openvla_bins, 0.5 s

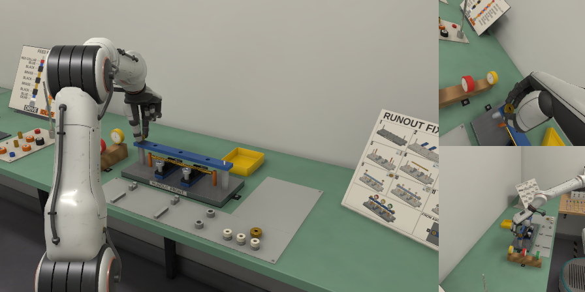R -260 -37 1369, 4 90 43, 0 -43 90, 22, tips 22 45 177, 34 89 178, 8 88 178, -14 61 80, -31 59 72. Base. Camera 651, 0 -91 -42

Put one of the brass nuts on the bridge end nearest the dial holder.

127 128 128 127 175 149 13 128 128 128 128 128 128 128 128 128 128 128 128 128 128 128 128 128 128
